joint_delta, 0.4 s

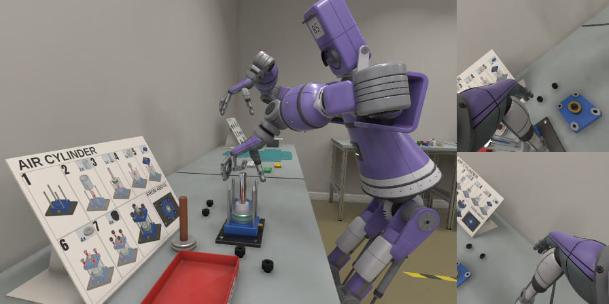R joints 124 37 -70 114 -110 101 -108, 496 -80 339, 0 0 -100, 100 0 0, 96, tips 15 -12 123, 21 106 124, 4 106 125, -13 107 122. L joints 123 66 -108 127 54 -58 61, 476 196 139, 0 1 -100, -98 22 0, 96, tips 15 12 123, 24 -105 125, 7 -106 125, -10 -40 66. Torso joints 434. Base. Camera 505 1025 350, 2 -99 -16, -100 -2 0

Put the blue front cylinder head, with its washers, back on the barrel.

R497501498501498498501500 L404359492488355447688500t500500500i500499500m500500500r500500499 T502 B500500500
